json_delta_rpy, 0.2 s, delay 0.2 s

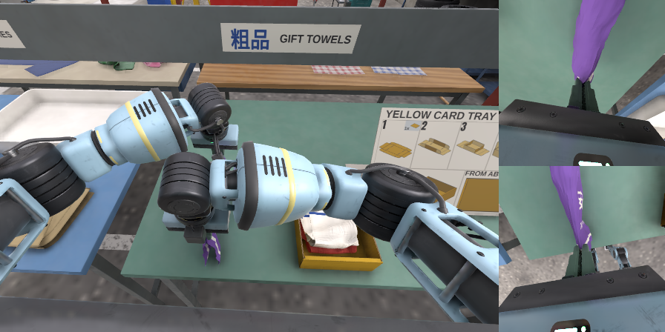R 353 109 933, 11 3 -99, 1 -100 -3, 3. L 593 113 934, 28 4 -96, -1 100 4, 3. Base. Camera 143 4 1396, 66 3 -75, 5 -100 0

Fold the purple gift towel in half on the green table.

{"right": {"position": {"x": -0.7, "y": -11.8, "z": -8.7}, "rotation": {"roll": 1.3, "pitch": 0.0, "yaw": 0.0}, "grip": 0.05}, "left": {"position": {"x": -0.4, "y": -12.1, "z": -8.8}, "rotation": {"roll": 1.3, "pitch": -0.3, "yaw": 0.0}, "grip": 0.05}}
